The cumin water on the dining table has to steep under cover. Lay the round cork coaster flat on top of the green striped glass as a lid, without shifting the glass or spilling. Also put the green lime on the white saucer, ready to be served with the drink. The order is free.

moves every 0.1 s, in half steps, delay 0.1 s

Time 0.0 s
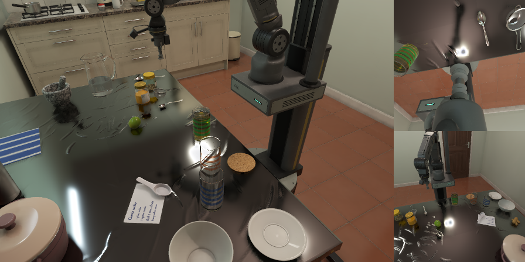C537 R460590498500600500456500590040e541507506

hold
B500505500
B500518500
B500534500
B501546500
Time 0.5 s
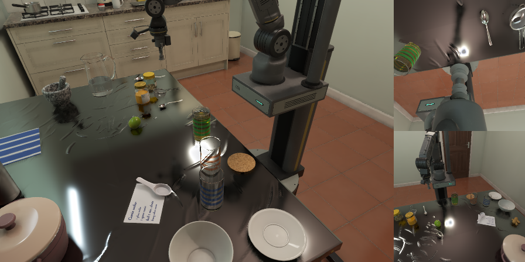C537 R462590494500600500456500590040e542507504

B501551500
B500549500
B500540500
B500525500
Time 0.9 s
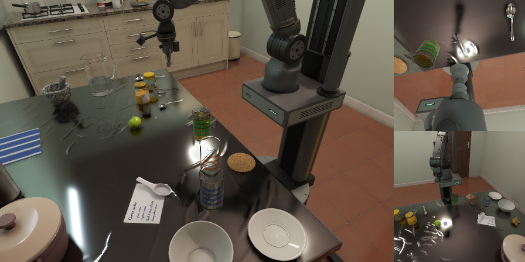C537 R472589474500600500456500590040e551507485

hold
hold
hold
hold
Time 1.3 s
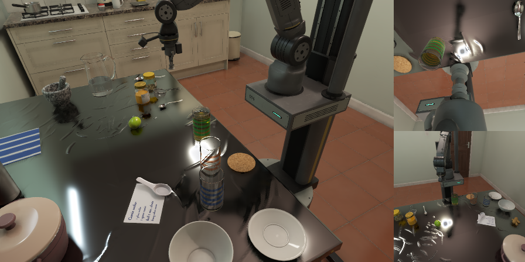C537 R473590471500600500456500590040e554507479

hold
hold
R514510488
R529520472
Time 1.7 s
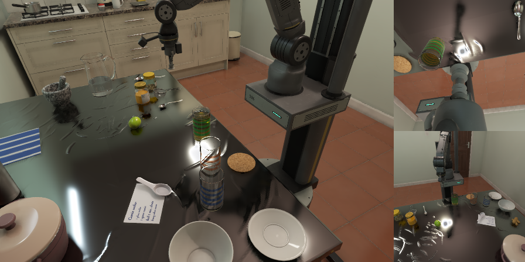C537 R474590471500600500456500590040e554507479

R546530455
R560540441
R569546434
R570546432
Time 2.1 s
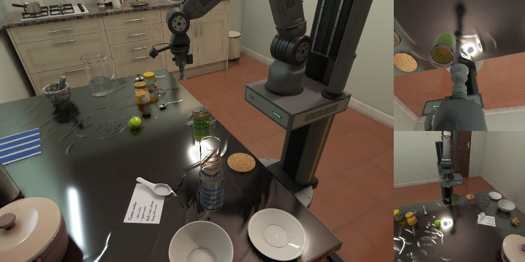C537 R485597460500600500456500590040e559506478

R570546432
R572548432
R572548432
R570546432
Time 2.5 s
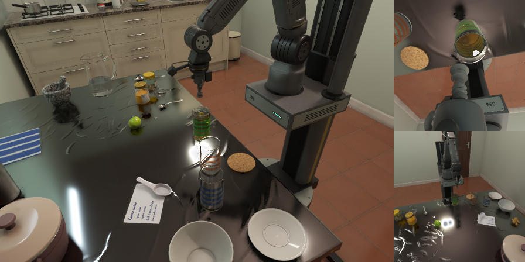C537 R501608445500600500456500590040e563505475

R570546432
R572548432
R572548432
R570548432
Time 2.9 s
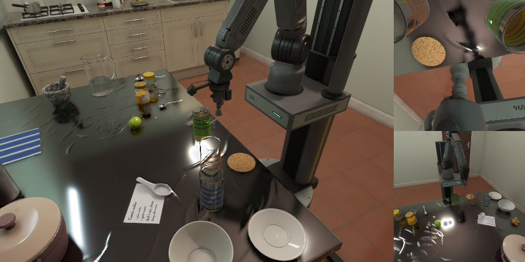C537 R517619430500600500456500590040e565506468

R569552434
R564558439
R548572453
R531582469
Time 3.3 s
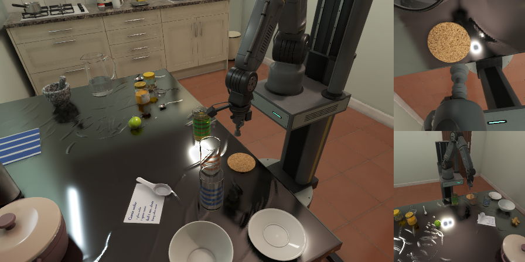C537 R531631417500600500456500590040e565510457

R517572484
R505552497
R500528500
hold
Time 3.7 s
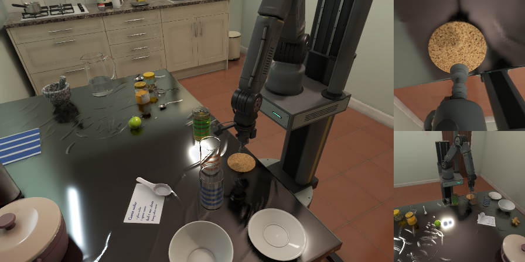C537 R534645414500600500456500590040e561518447

hold
hold
hold
hold
R500520498
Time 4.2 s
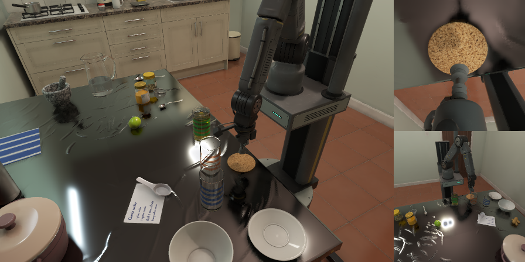C537 R534645414500600500456500590040e560519446

R501540496500500500460
R501546496
R500542500
R500532500
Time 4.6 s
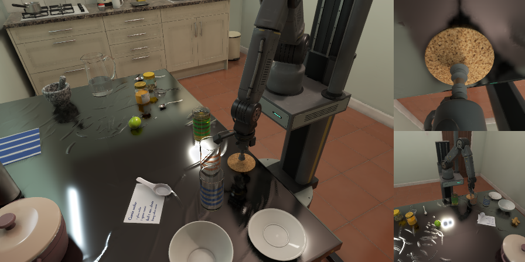C537 R534653413500600500456500590040e558523442

R500520500
R500508500
hold
hold
R500486500
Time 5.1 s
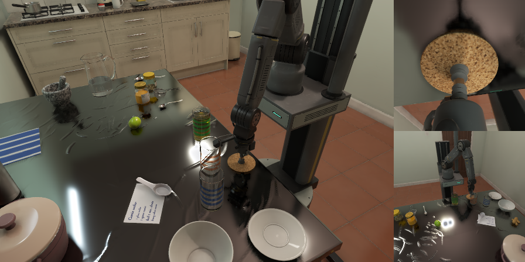C537 R534657413500600500456500590000e556527440

R500466500
R500440502
R500418500
R500402500
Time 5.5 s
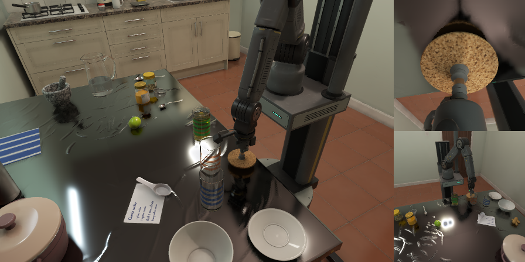C537 R534649413500600500456500590000e559522444

R500394502
R493394509
R483402520
R463428543
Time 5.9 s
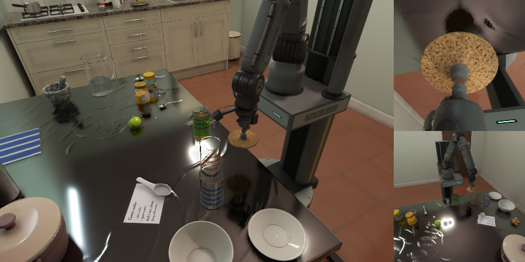C537 R534627414500600500456500590000e568509457

R443454566
R433474578
R433484580
R430488582
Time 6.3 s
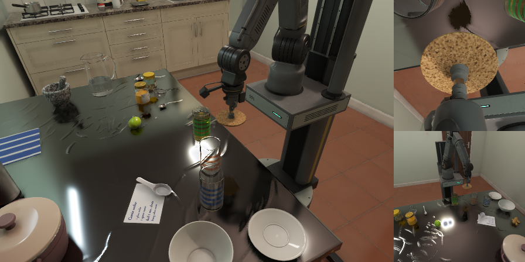C537 R523615427500600500456500590000e569505469

R430488582
R433490580
R437496575
R453508555
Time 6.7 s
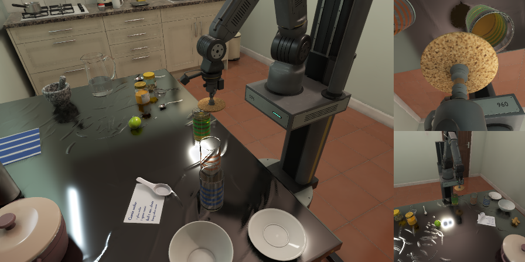C537 R507612444500600500456500590000e565504474

R470518534
R485512516
R495504505
hold
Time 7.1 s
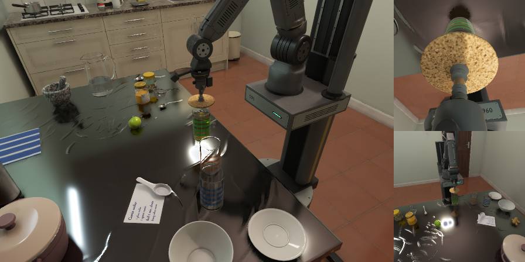C537 R500615453500600500456500590000e560506474

hold
R500518500e492506487
R500536500
R500542498
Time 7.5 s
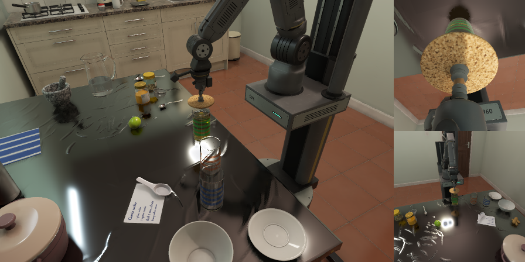C537 R500616453500600500456500590000e560506473

R500538500
R500530500
R500518500
R502508500
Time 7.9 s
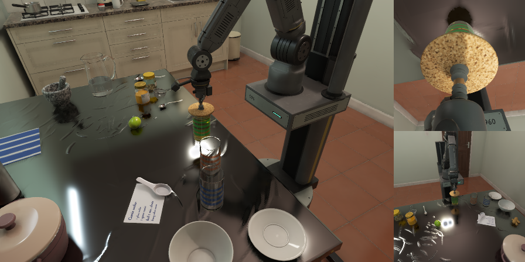C537 R500624453500600500456500590000e555509470

hold
hold
R500502500500500500530
R500500500
hold
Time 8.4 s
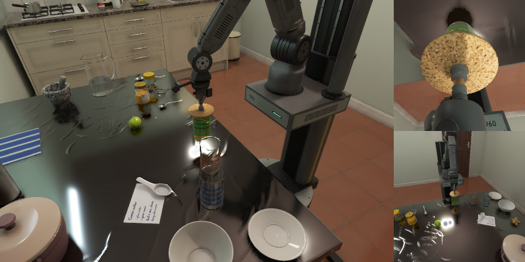C537 R500625453500600500456500590000e554509470

hold
hold
hold
hold
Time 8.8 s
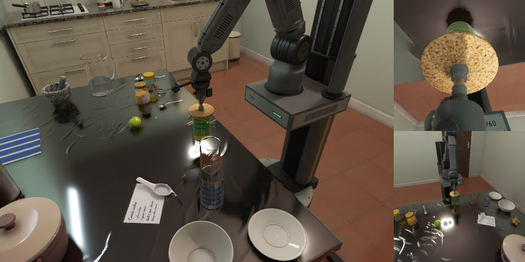C537 R500625453500600500456500590040e555509470

hold
R498484502
R491468503
R470460511
R442462519
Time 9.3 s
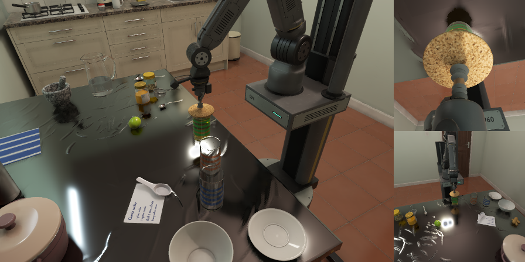C537 R498620454500600500456500590040e556508471

R417482525
R404504529
R400514533
R400514533
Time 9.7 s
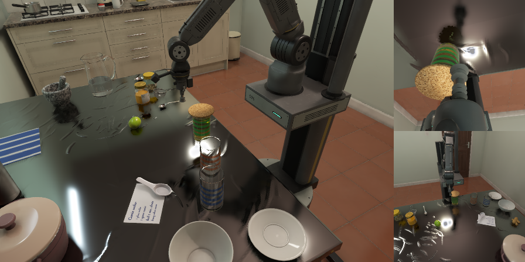C537 R479618459500600500456500590040e548512471

R400514533
R398514532
R398514532
R400516533
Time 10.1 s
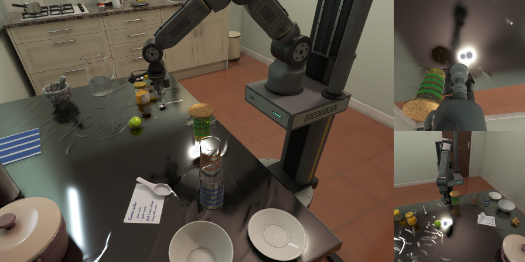C537 R457621466501600500456500590040e533524472

R400516533
R400518531
R410532528
R426546523
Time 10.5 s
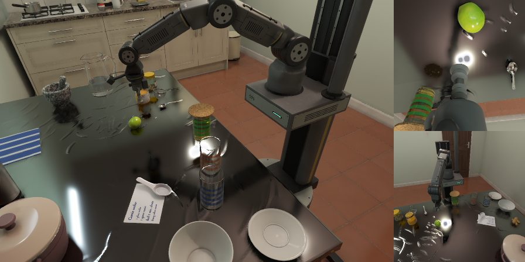C537 R435625473501600500456500590040e518541476

R453550515
R479544505
R494524501
R498508500
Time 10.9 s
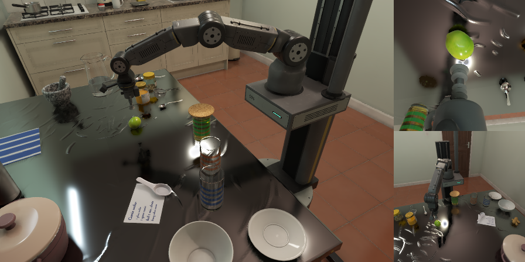C537 R427634476501600500456500590040e510558479

hold
hold
R500520500
R500540500500500500460
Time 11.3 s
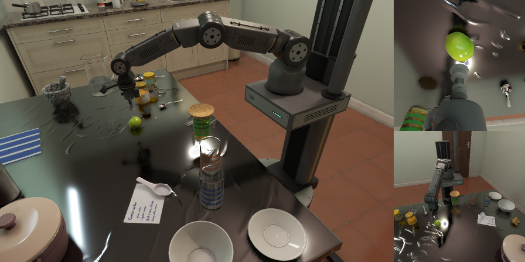C537 R426635476500600500456500590040e510559479

R500548500
R500544500
R500532500
R500520500
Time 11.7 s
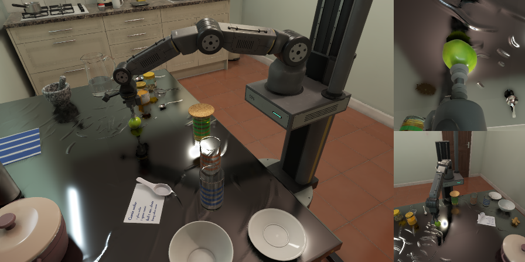C537 R427645476500600500456500590000e508564479

hold
R500502500
hold
hold
R500484500
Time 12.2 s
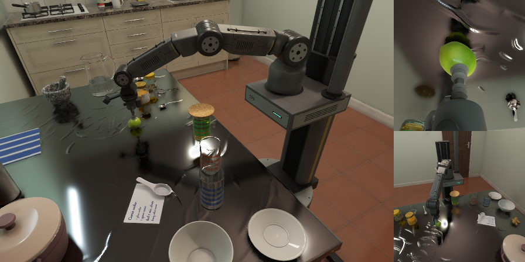C537 R427647476500600500456500590000e508566479

R502462498
R505438495
R510420489
R520408479
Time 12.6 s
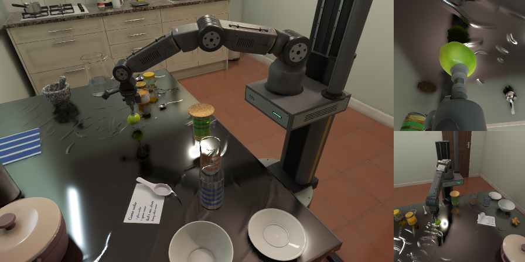C537 R427639475500600500456500590000e509560479

R530406466
R540414454e542426468
R552428441
R562446431
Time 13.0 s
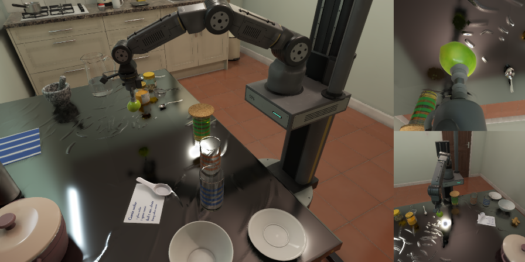C537 R432622470500600500456500590000e517544474

R567462426
R569476422
R571486420
R572492418
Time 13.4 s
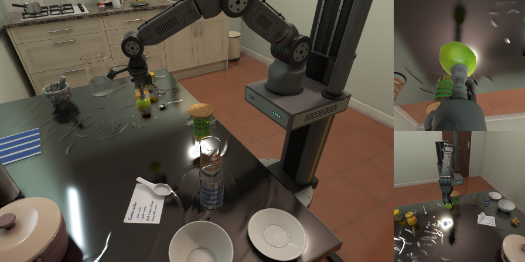C537 R448611452500600500456500590000e528530467

R572494418
R571494420
R571494420
R572494418
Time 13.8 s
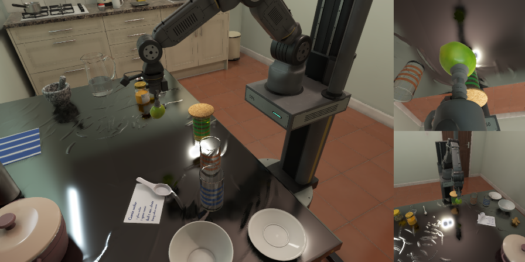C537 R464609435500600500456500590000e539523461

R572494418
R571494420
R571494420
R571494420
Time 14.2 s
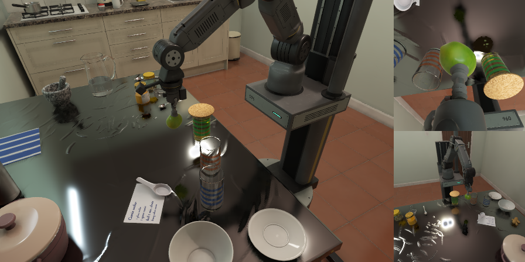C537 R480608417500600500456500590000e548519455

R572494418
R572494418
R571494420e535504469
R571494420
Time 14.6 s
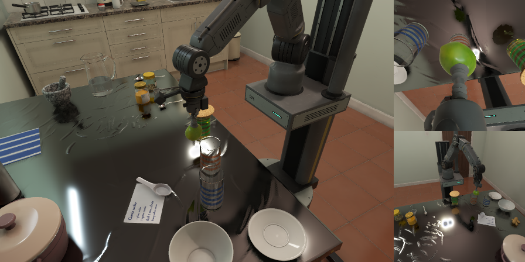C537 R496607399500600500456500590000e556518450

R572494418
R572494418
R571496420
R571496420
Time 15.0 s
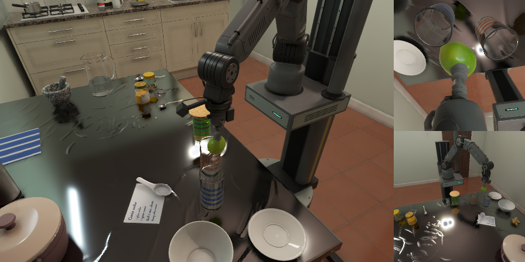C537 R512605381500600500456500590000e563520443

R571496420
R571500420
R571508420
R569522422
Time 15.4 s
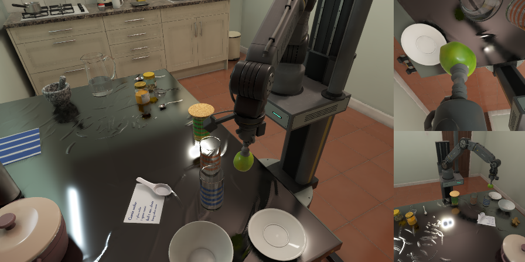C537 R528605364500600500456500590000e568525436

R564538427
R557558436
R547576447
R532590463
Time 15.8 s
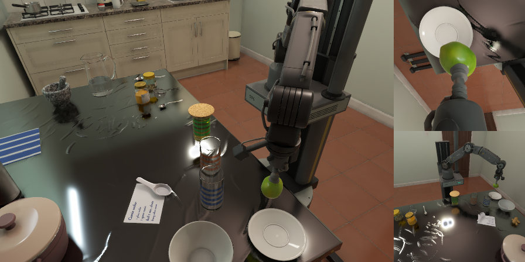C537 R543613348500600500456500590000e572536425

R520592477
R510576489
R503552496
R500526500
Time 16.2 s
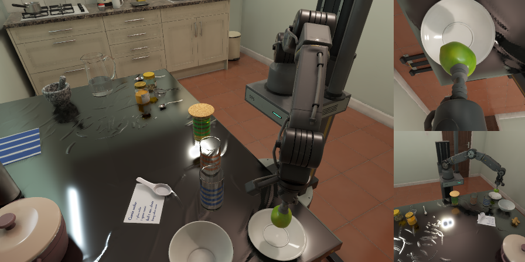C537 R548632342500600500456500590000e573548419

R500508500
hold
hold
R498518500
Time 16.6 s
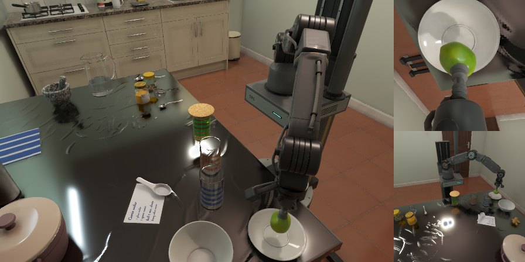C537 R548635342500600500456500590000e573549418

R498536502
R498542502
R500538500
R500526500
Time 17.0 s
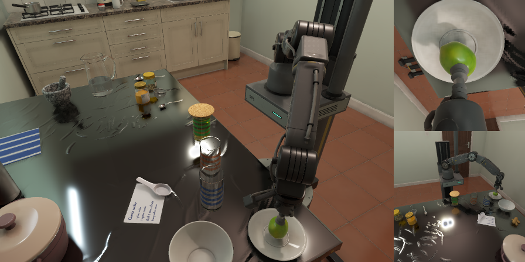C537 R548643342500600500456500590000e572553417

R500518500
hold
R500504500
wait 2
R500502500500500500530
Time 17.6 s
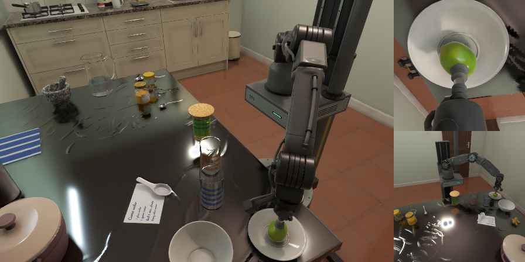C537 R548646342500600500456500590000e572555416

R500500500
R500498500
R500494500
R500478500
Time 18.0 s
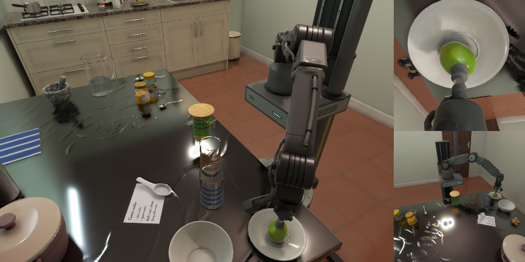C537 R548645342500600500456500590040e572555416

R500460500
R500438502
R500420500
R500410500
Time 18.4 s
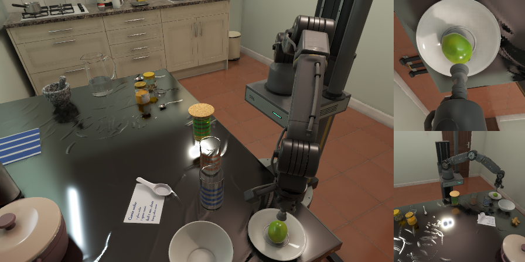C537 R548635342500600500456500590040e573550418

R500412500
R500428500
R500450500
R500476500
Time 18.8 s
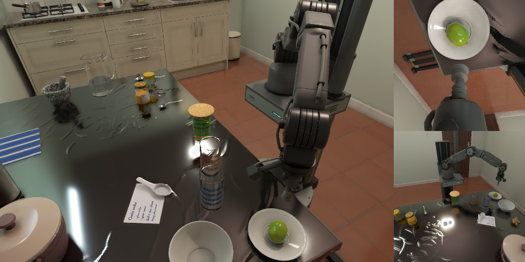C537 R548617342500600500456500590040e574542422

R500492500
hold
hold
hold
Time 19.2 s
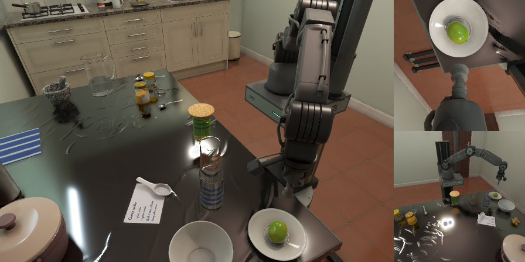C537 R548615342500600500456500590040e574541422

hold
hold
hold
hold
